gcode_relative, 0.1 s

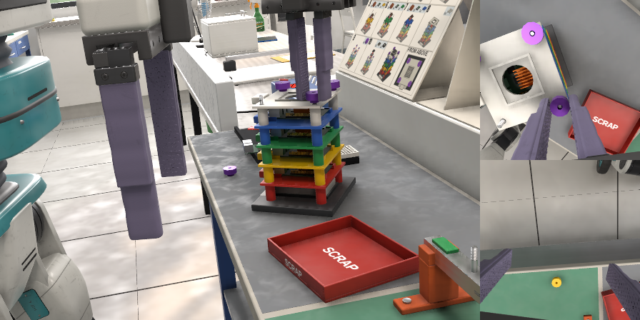R 403 -429 208, 0 0 -100, 0 100 0, 128. L 563 -22 194, 0 0 -100, 84 -55 0, 25. Base. Camera 510 -901 379, -7 95 -30, 99 4 -11

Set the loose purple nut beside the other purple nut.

T2 G91 G1 X0.0 Y0.0 Z0.0 A0.0 B0.0 C12.5 S20.6
